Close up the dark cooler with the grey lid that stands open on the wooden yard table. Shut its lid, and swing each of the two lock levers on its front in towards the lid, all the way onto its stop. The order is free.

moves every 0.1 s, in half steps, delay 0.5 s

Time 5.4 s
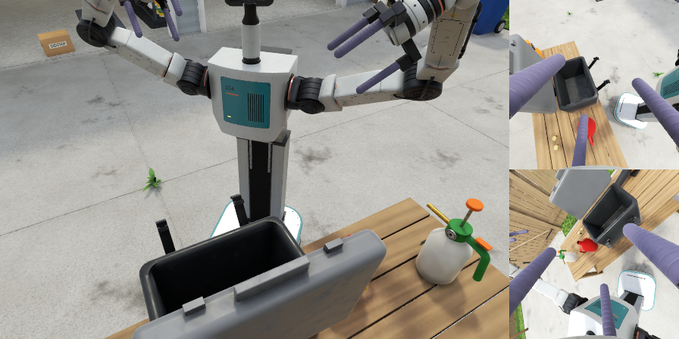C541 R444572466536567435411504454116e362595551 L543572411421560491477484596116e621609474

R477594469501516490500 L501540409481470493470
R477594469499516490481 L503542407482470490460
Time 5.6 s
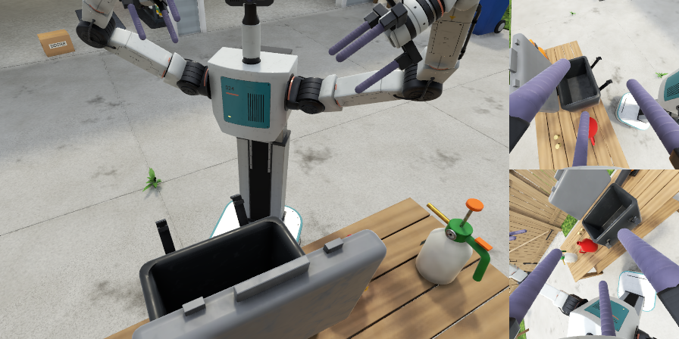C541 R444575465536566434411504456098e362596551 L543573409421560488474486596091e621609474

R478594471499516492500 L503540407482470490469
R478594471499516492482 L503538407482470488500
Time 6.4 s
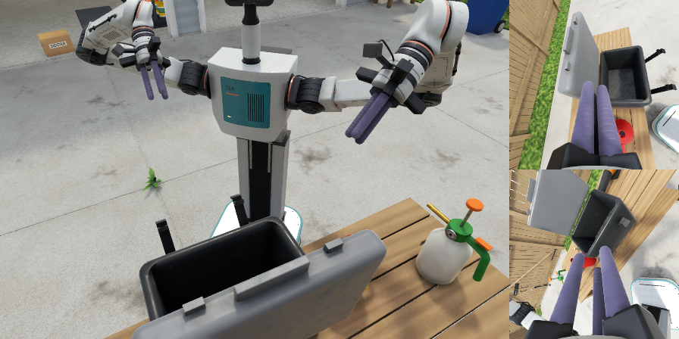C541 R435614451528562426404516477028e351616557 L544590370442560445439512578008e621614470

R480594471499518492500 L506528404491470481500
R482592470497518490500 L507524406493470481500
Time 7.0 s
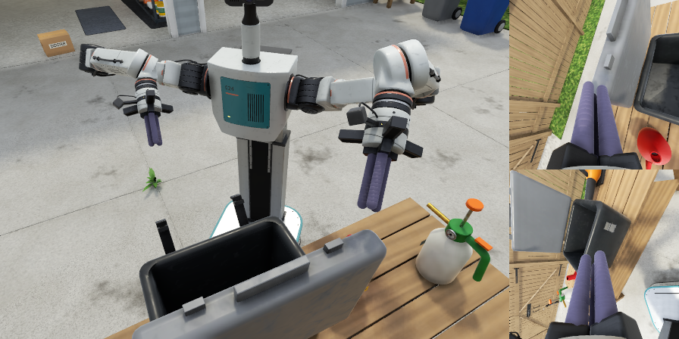C541 R428646440521558421404527494009e347628559 L546602338476560424422534552008e611609462

R498516498 L504500485499492496500
R500504502 L504496499
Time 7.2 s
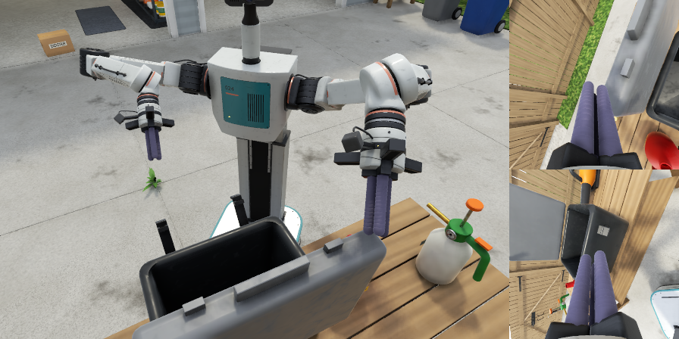C541 R426656436518557419405530500009e347631558 L547605327488560421419540543008e603606457

L503496504
hold
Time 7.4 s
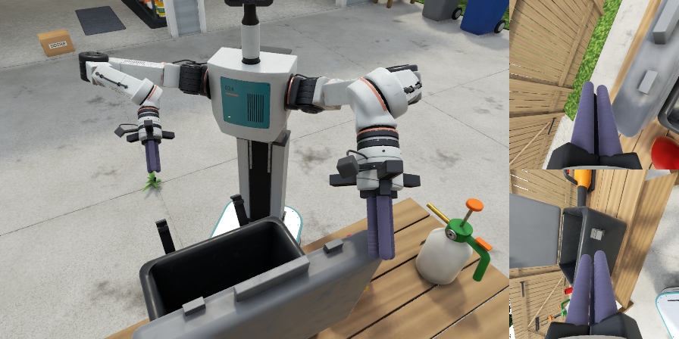C541 R424665433516556419406533504009e346634556 L547608319499560420418545536008e594604453

R500498502
hold
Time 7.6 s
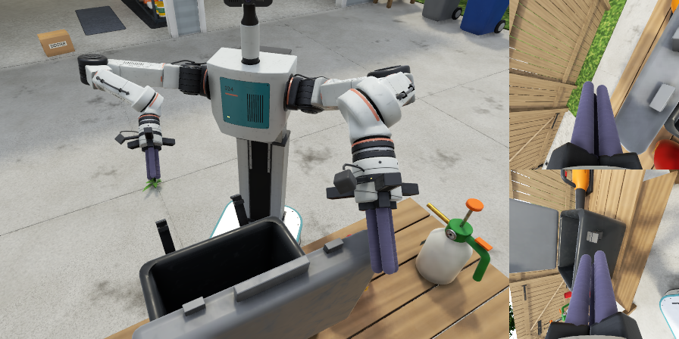C541 R424669432515555418406534506009e346636555 L548608315504559420418548532008e589603450

hold
R501496504 L501496506
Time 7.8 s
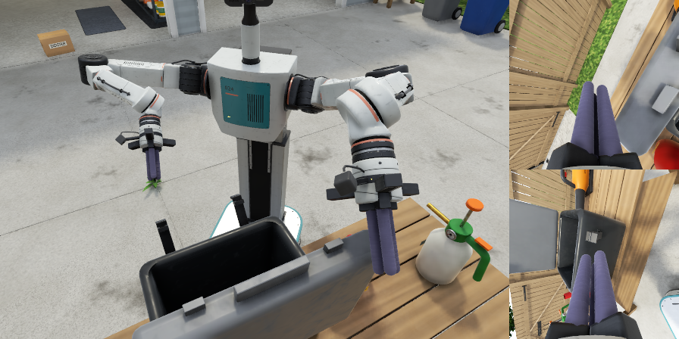C541 R424669432515555418406534506009e346636555 L548608315504560420418548531008e587603450

hold
hold
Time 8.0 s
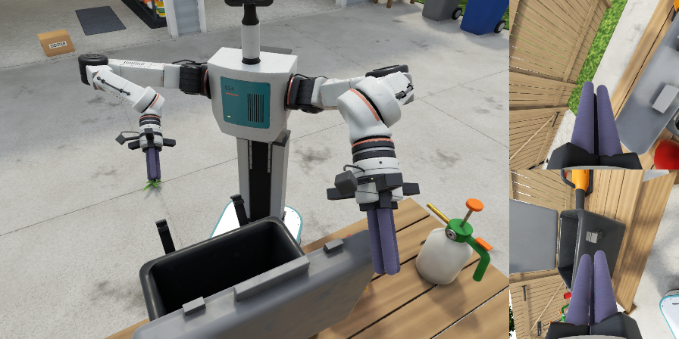C541 R424669432514555418406534506009e346636555 L548608315504560420418548531008e587603450

hold
hold
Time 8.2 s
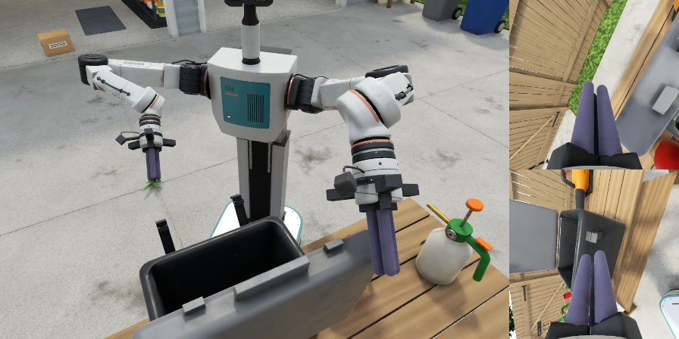C541 R424669432514555418406534506009e346636555 L548608315504560420418548531008e587603450

hold
L501496504
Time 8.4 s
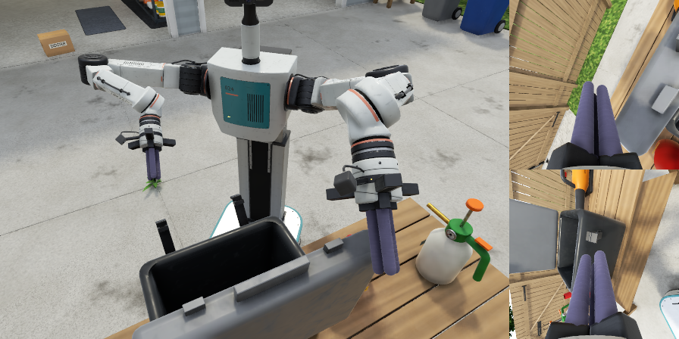C541 R424669432514555418406534506009e346636555 L548608315504560420418548531008e587603450

hold
hold
hold
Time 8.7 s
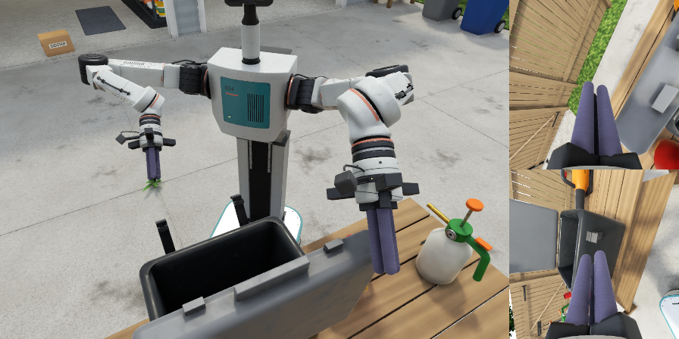C541 R424669432514555418406534506009e346636555 L548608315504560420418548531008e587603450

hold
hold
hold
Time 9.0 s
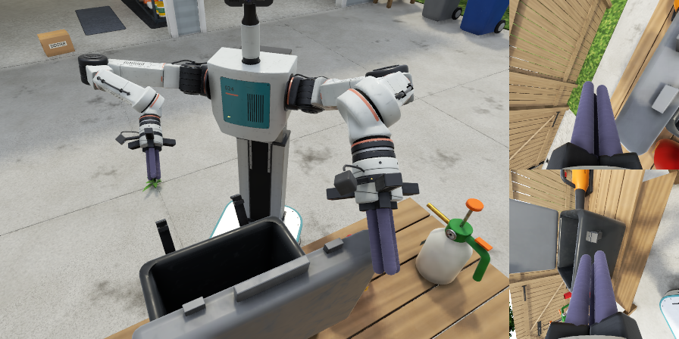C541 R424669432515555418406534506009e346636555 L548608315504560420418548531008e587603450

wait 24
L501500504
L501510506
R500500502 L501522506
R500500500 L501540508
R500502500500502498500 L500550512
R500504500 L497538521
R502506500 L490518530500500500500
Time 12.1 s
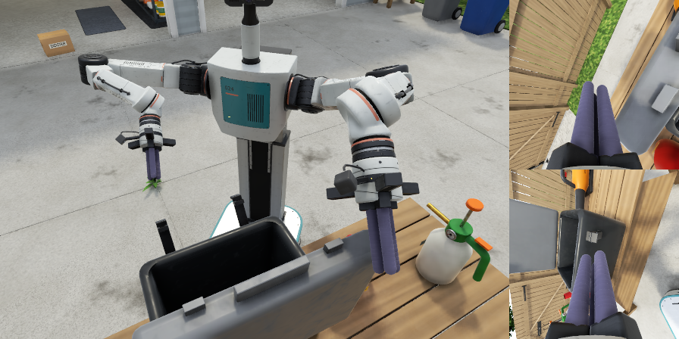C541 R424669432514555418406534506009e346636555 L548608315504560420418548531008e587603450

R500508498 L486516540
R501510496500502500500 L481516549
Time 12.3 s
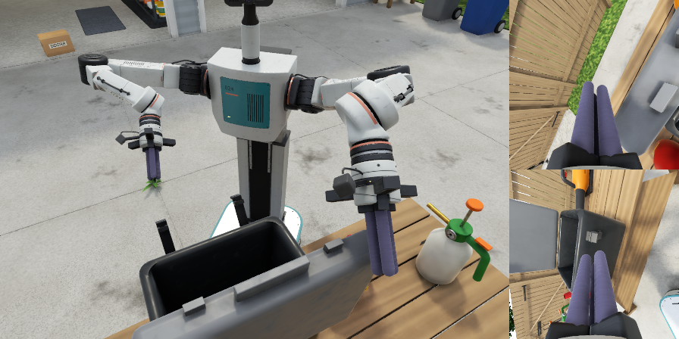C541 R424669432515555418406534506009e346636555 L548610316505559420418548531008e589604450

R501512494 L474518560
R503514493500502498500 L470522573e527502518
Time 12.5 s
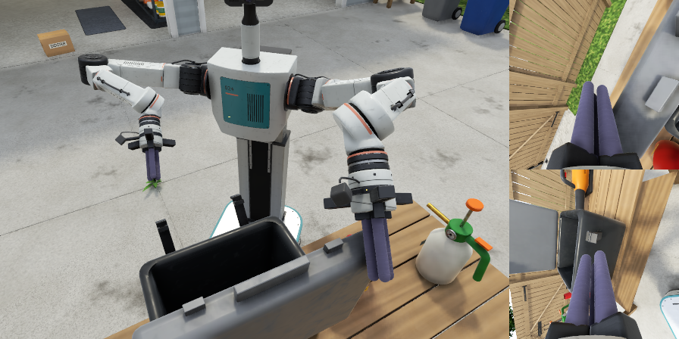C541 R424669432514555418407535507009e346636555 L548616317505559420418548531008e592605450

R503514492500502498500 L464528584
R503516492500504498500 L460534591
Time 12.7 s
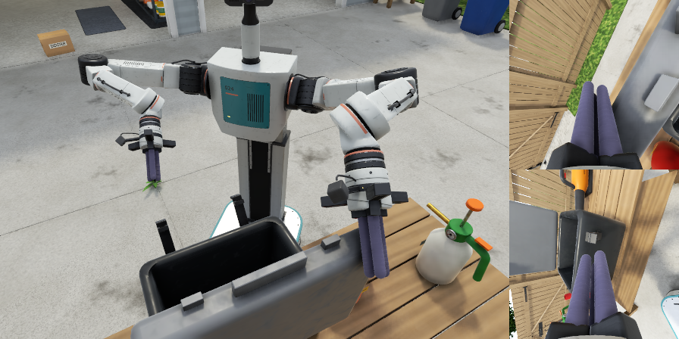C541 R424670432514555418407535507009e346636555 L547615319504558419417548530008e594605452

R503518490 L460536591502504498500
R501520490500502498500 L458536589502508500500
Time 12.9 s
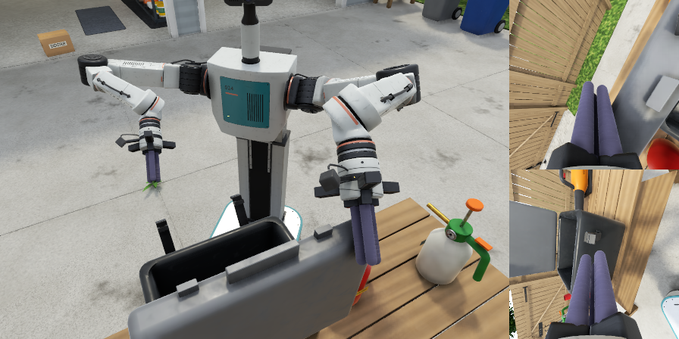C541 R423671431514555417407535508009e346637554 L544614325504558419417548530008e597604454

R501520490498504498500 L457536583502510502500
R501520490 L450536576502514502500
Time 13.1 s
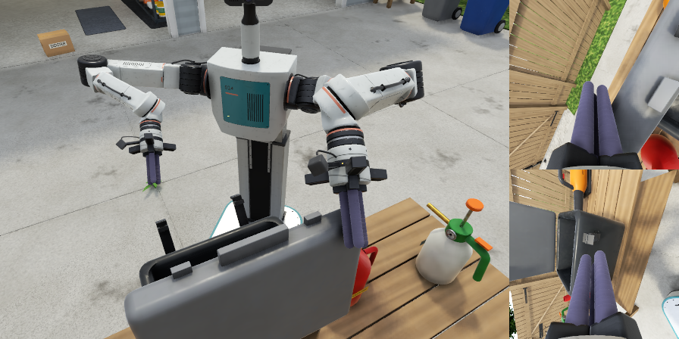C541 R423673431514555417407536508009e346637553 L540613333504558419418548530008e600603456

R503522490500504498500 L434538562500516502500
R501522490500504498500 L418540548500516502500
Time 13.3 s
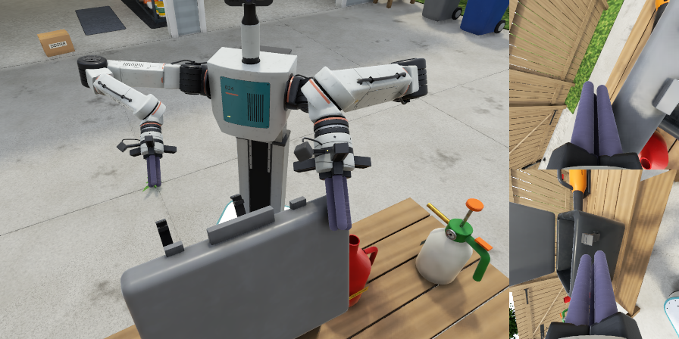C541 R424675430513554417407537509009e346637552 L536615343504559419418548531008e603603460

R498522488500504498500 L404542532501516504500
R500522488 L398542521501516504500
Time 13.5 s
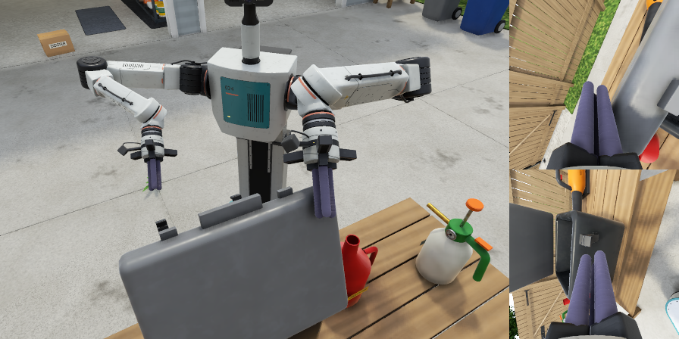C541 R424677428513554417408537510009e346638551 L531618352502559419419548533008e607603462

R502522488498504498500 L399542515500516502500
R502520488498504498500 L402542508499516504500
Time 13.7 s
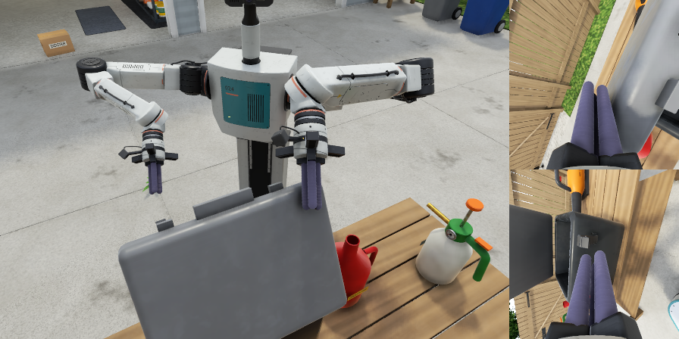C541 R424680427512554416408538511009e346639549 L526622360497559419420547537008e609605464

R502518488500504498500 L403544502499516504500
R505516489500502498500 L405544498499516504500
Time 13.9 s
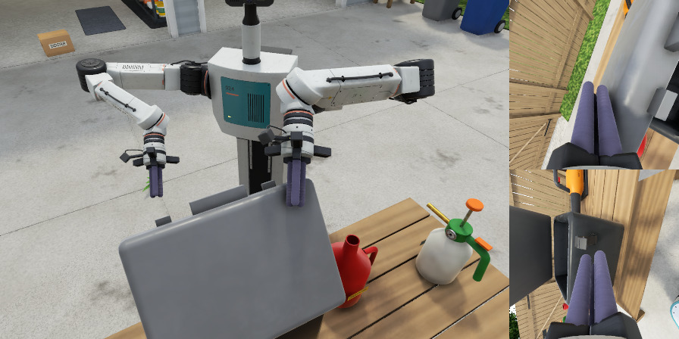C541 R424682426511554416408538513009e346639547 L518627366492559419422546542008e608605463

R503514490498502498500 L406546493499516504500
R503514490498502498500 L408550489499516504500e441526456
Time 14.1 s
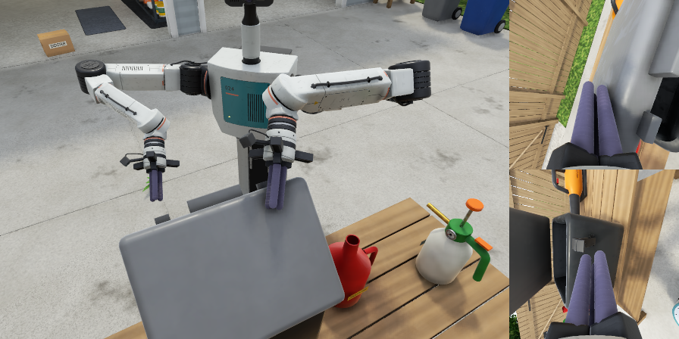C541 R424685424511554416409539513009e347640545 L506632368487559420424545546008e604604459

R505512489500502498500 L413550486498514502500e441530458
R505508489500502498500 L419550483498514502500
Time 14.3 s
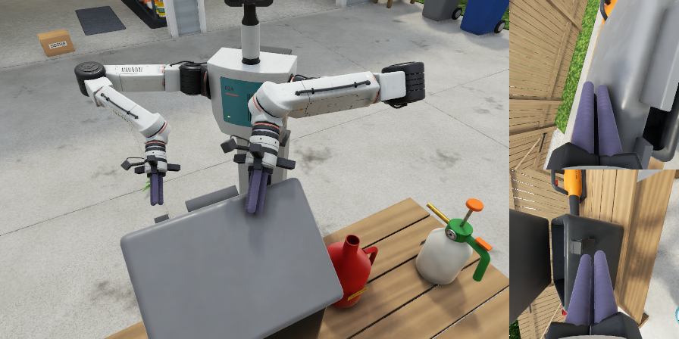C541 R424687422510553416409540515009e347641543 L495636368482559421426545551008e599604455

R505506491 L427552484499514504500
R505504491500502500500 L435552485499514504500
